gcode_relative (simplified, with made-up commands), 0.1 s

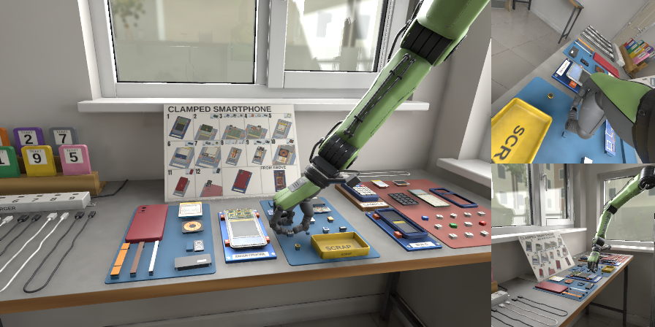R 177 -460 5, 0 0 -100, 100 0 0, 3, tips 18 33 106, 19 59 108, 6 43 70, -10 40 62. Base. Camera 383 94 375, -16 -93 -32, -99 17 2

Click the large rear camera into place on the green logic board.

G91 G1 X0.0 Y0.0 Z0.0 A0.0 B0.0 C0.0 S0.5
M100 (middle) 0.0 0.0 -1.8
M100 (ring) 0.0 0.0 -1.6
